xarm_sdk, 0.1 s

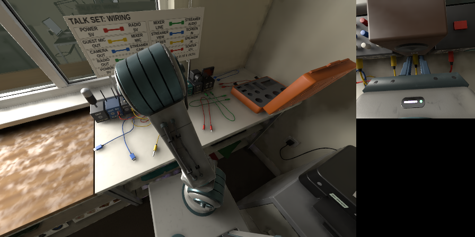R 586 63 49, 49 5 -87, 11 -99 0, 21. Base. Camera -2 125 547, 62 -21 -75, -32 -95 0
arm.set_servo_cartesian([585.6, 63.2, 49.2, -179.9, -29.6, 6.2])
arm.set_gripper_position(163)
base.move(0.0, 0.0, 0.0)

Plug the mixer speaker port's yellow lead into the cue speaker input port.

arm.set_servo_cartesian([585.6, 63.3, 49.1, -180.0, -29.7, 6.2])
arm.set_gripper_position(208)
base.move(0.1, 0.0, 0.0)
